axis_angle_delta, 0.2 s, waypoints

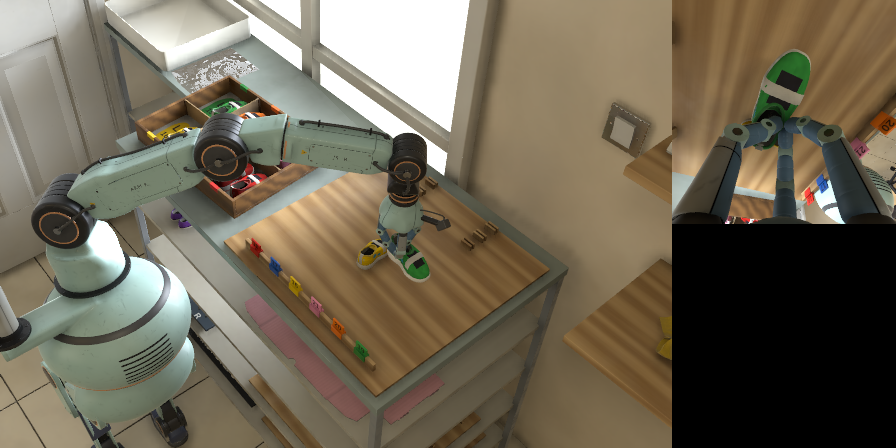R -485 -511 929, 1 1 -100, 11 99 1, 1, tips 0 -10 147, 7 5 146, -5 5 146. Base. Camera -1265 309 2144, 54 -45 -71, -63 -77 1

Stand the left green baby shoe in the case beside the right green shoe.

position: 1.8 0.0 1.2; rotation: -0.61 -0.18 0.77 0.8; gripper: 0.0; thumb: 0.0 1.1 -0.6; index: -1.0 -0.8 -0.6; middle: 1.1 -0.8 -0.8
base: -0.1 0.0 0.0
